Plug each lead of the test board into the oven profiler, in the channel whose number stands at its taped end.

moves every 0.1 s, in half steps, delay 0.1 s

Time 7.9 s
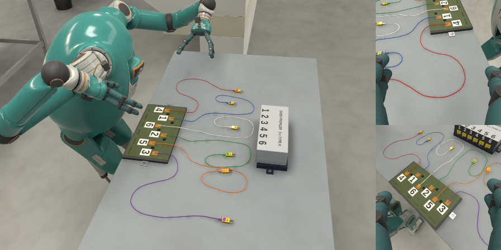C539 R444664492562564545556503417126t500425646i512574647m488574647e351677471 L494694617474559424407506536126t500575645i512426647m488426647e462699703

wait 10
B500499500
B499497500
B499494500
B498490500
B497487500
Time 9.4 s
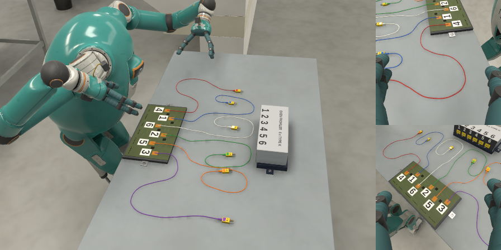C539 R443664491562564545556503417126t500425646i512574647m488574647e351677470 L494694616474559424407506536126t500575645i512426647m488426647e461699702

B497484500
B496481500
B496478499
B495476499
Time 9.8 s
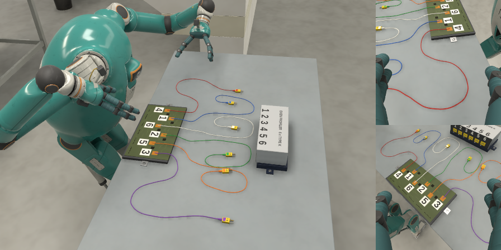C539 R442664484562564545556503417126t500425646i512574647m488574647e350677463 L493694609474559424407506536126t500575645i512426647m488426647e460699695

B495474500
B494471500
B494469500
B493467499
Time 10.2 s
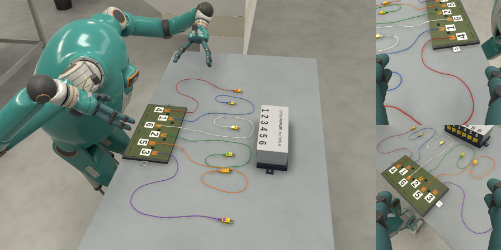C539 R440664473562564544556503417126t500425646i512574647m488574647e347677452 L491694597474559424407506536126t500575645i512426647m488426647e458699684

B493465499
B493464499
B492463500
B492462500
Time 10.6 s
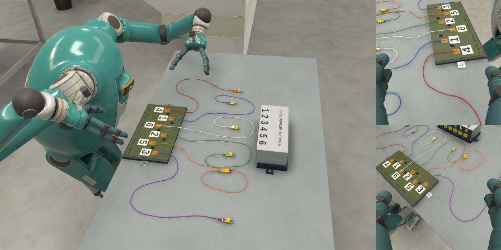C539 R437664457562564544556503417126t500425646i512574647m488574647e344677437 L488694582474559424407506536126t500575645i512426647m488426647e456699668

B492461500
B492461499
B492461499
B492461499
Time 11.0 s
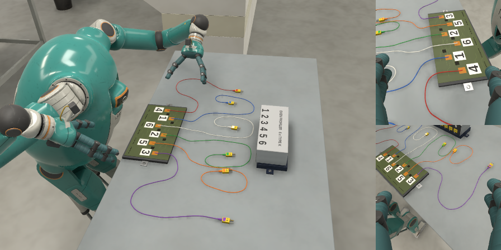C539 R434664440563564544556503417126t500425646i512574647m488574647e341677420 L485694565474559424407506536126t500575645i512426647m488426647e453699651

B492461500
B493461500
B493462500
B493464499
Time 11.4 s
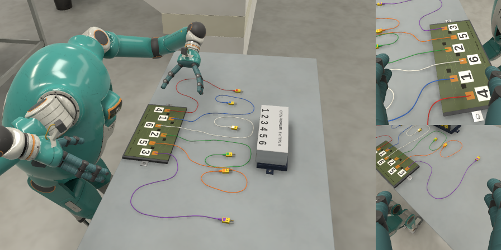C539 R430664423563564544556503417126t500425646i512574647m488574647e338677403 L482694548474559424407506537126t500575645i512426647m488426647e450699634

B493465499
B493467499
B493469500
B494470500
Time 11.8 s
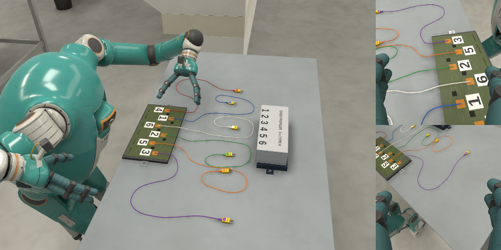C539 R427664407563564544556503417126t500425646i512574647m488574647e335677388 L479694532474559424407506537126t500575645i512426647m488426647e447699619

B494472500
B495475499
B496478499
B496481500
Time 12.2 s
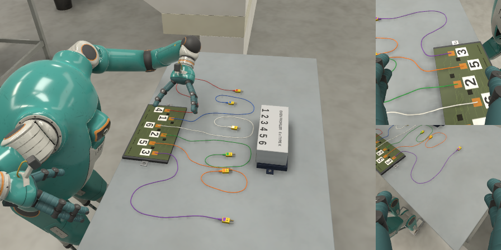C539 R425664395563564544555503417126t500425646i512574647m488574647e332677376 L477694519474559424407506537126t500575645i512426647m488426647e445699606

B497484500
B497486500
B498489500
B498493500
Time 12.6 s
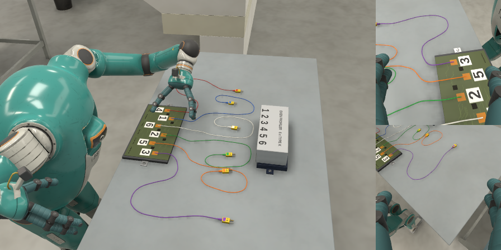C539 R423664388563564544555503417126t500425646i512574647m488574647e331677368 L475694512474559424407506537126t500575645i512426647m488426647e444699599

B499496500
hold
hold
L509500508t500497500i500503500m500503500
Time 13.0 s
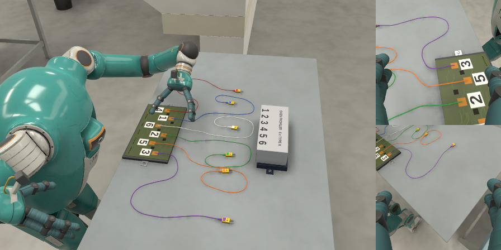C539 R423664386563564544555503417126t500425646i512574647m488574647e330677366 L475694510474559424407506537126t500575645i512426647m488426647e443699597

L513502516t500489500i500511500m500511500
L510500514t500488500i500512500m500512500
L504500505t500489500i500511500m500511500
Lt500492500i500511500m500511500
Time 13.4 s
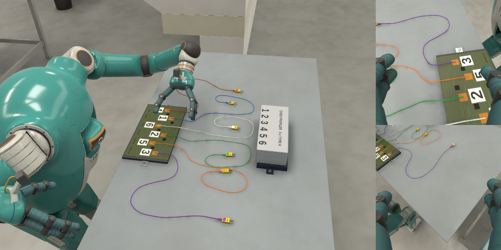C539 R423664386563564544555503417126t500425646i512574647m488574647e330677366 L477695513474559424407506537114t500566646i512435647m488435647e443699597

Lt500494500i500511500m500511500
Lt500495500i500511500m500511500
Lt500494500i500511500m500511500
Lt500493500i500511496m500511496
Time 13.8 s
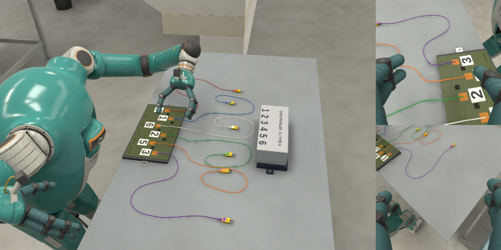C539 R423664386563564544555503417126t500425646i512574647m488574647e330677366 L477695512474559424407506537095t500558646i512446647m488446647e443699597

L504504501503496499500t500492500i500511492m500511492
L515510503509486501500t500492499i500512486m500512486
L529518507517474504500t500491497i500512487m500512487e498476518
L543526515521462505500t500491493i500511491m500511491e494464527
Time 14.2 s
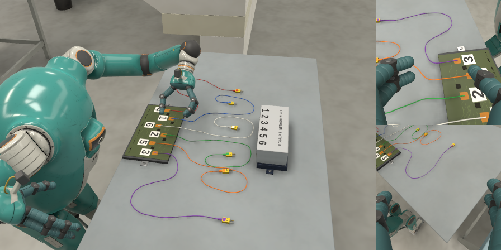C539 R423664386563564544555503417126t500425646i512574647m488574647e330677366 L478695513476561424406506535073t500550646i512460642m488460642e443698598

L557532526525450502500t500491490i500511496m500511496e490456532
L570536540529440500500t500489487i500509499m500509499e485448536
L581534555528432497500t500489490i500505500m500505500e482436541
L584528572524426492500t500491494i500505500m500505500e474432543
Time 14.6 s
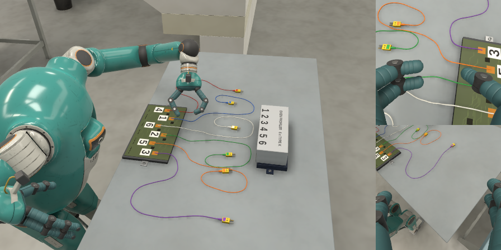C539 R423664386563564544555503417126t500425646i512574647m488574647e330677366 L491703518501575434400499498044t500537636i512475631m488475631e441689604

L583518585519424486500t500493498e466432542
L579504594513428480500t500495499e463428540
L570496600507434478500t500495500e457428539
L560484604502440475500e453432533
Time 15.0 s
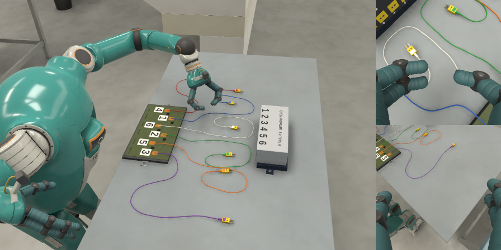C539 R423664386563564544555503417126t500425646i512574647m488574647e330677366 L510707537539581457416511446030t500527630i512480631m488480631e435674613

L548476597499448473500t500493498i500504498m500504498e452436528
L533476587495458475500t500496500i500501500m500501500e458446520
L522474575493466478500t500496498i500504499m500504499e456452519
L512476561492474483500t500492496i500507497m500507497e466462511
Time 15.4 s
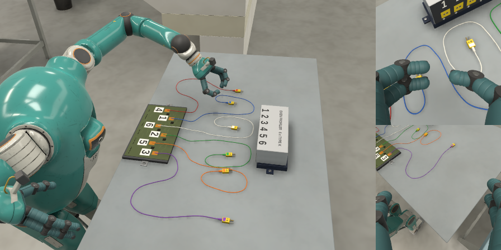C539 R423664386563564544555503417126t500425646i512574647m488574647e330677366 L521703558566571478447524419022t500521629i512482630m488482630e425660619

L509478544495482487500t500500501i500499501m500499501e474468509
L504490529497490491500t500502502i500497501m500497501e483480503
L502492516499496494500
hold
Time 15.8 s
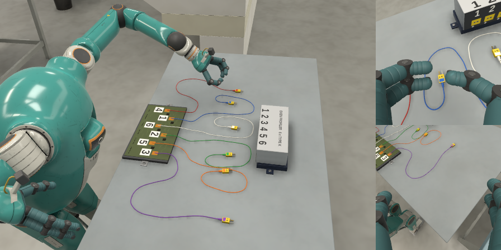C539 R423664386563564544555503417126t500425646i512574647m488574647e330677366 L523698568576564485462525411015t500517628i512485629m488485629e418653621

hold
L507516497
L514536497
L521556495
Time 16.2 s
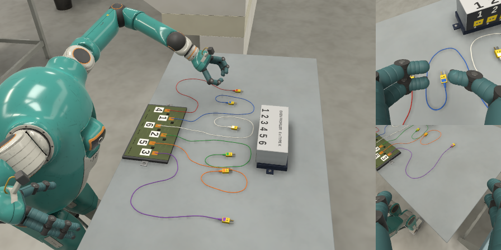C539 R423664386563564544555503417126t500425646i512574647m488574647e330677366 L524699570577562486463526411022t500520630i512481630m488481630e419653621

L526566494500498500500
L526568494
L523560494
L517544497
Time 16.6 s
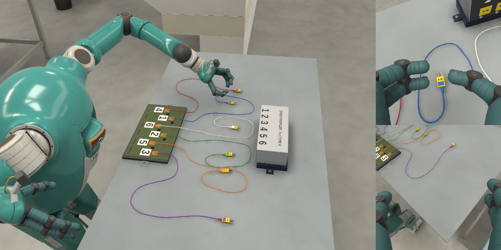C539 R423664386563564544555503417126t500425646i512574647m488574647e330677366 L529712569577563486463525410022t500520630i512481630m488481630e424662619

L511528498
L506512499
hold
L500500500
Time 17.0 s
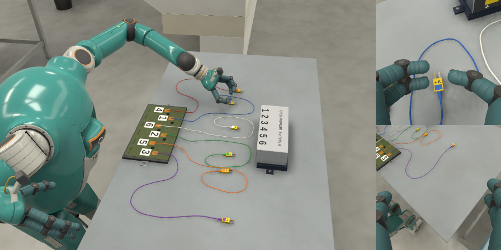C539 R423664386563564544555503417126t500425646i512574647m488574647e330677366 L532719568577563487464525410022t500520630i512481630m488481630e427667618

hold
L500502500
L498508503
L497516508
L495524511
L495528511501500503500
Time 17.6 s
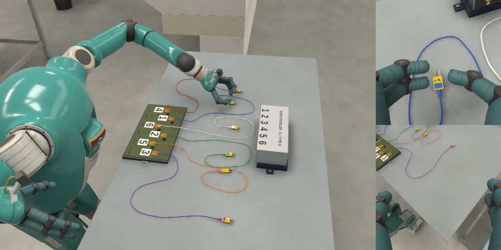C539 R423664386563564544555503417126t500425646i512574647m488574647e330677366 L531721569577562487464526410022t500520630i512481630m488481630e427668618

L494530508
L497528505
L499522502
L500514500
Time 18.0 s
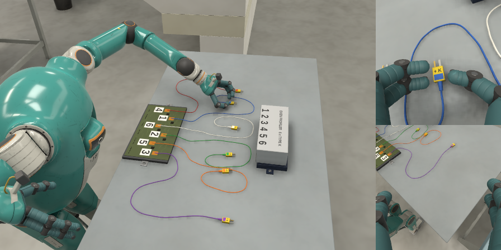C539 R423664386563564544555503417126t500425646i512574647m488574647e330677366 L530727571576563487463525410022t500520630i512481630m488481630e426671618

L500510500
hold
hold
Lt500494500i500505500m500505500
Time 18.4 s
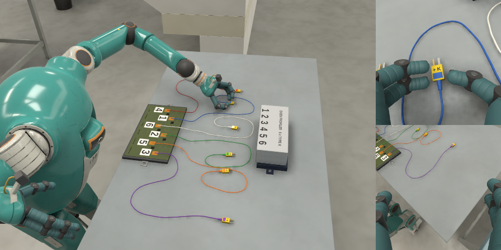C539 R423664386563564544555503417126t500425646i512574647m488574647e330677366 L530728571576563486463525410021t500519629i512481630m488481630e426671618

hold
L502508501
Lt500497500i500505500m500505500
Lt500498501i500505500m500505500
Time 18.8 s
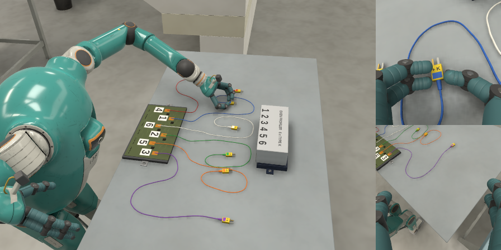C539 R423664386563564544555503417126t500425646i512574647m488574647e330677366 L530728570576563486463524410012t500514629i512485630m488485630e426671618

Lt500502500i500505500m500499500
Lt500502500i500505500m500499500
Li500505500
Li500505500
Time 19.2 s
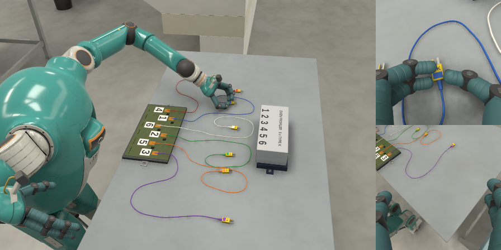C539 R423664386563564544555503417126t500425646i512574647m488574647e330677366 L530728570576563487464525410009t500515629i512491630m488486630e426672618

Lt500497499i500501499m500502499
Lt500491496i500504496m500507497
Lt500486492i500508493m500511494
Lt500486491i500509494m500513493
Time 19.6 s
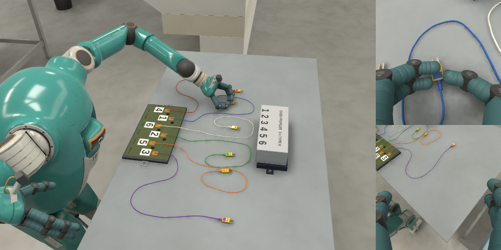C539 R423664386563564544555503417126t500425646i512574647m488574647e330677366 L530728570576563487464525410007t500514628i512495629m488486630e426672618

Lt500486491i500507496m500515493
Lt500486491i500504499
Lm500517492
Lt500486491i500503499
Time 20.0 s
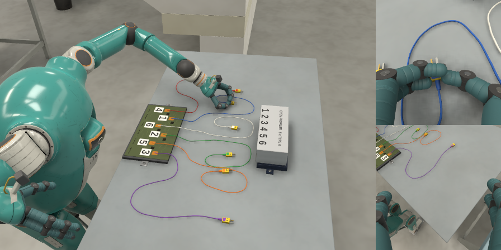C539 R423664386563564544555503417126t500425646i512574647m488574647e330677366 L530728570576563487464525410002t500512629i512502625m488484631e426672618

hold
hold
Lt500486490i500504498m500519491
hold
hold
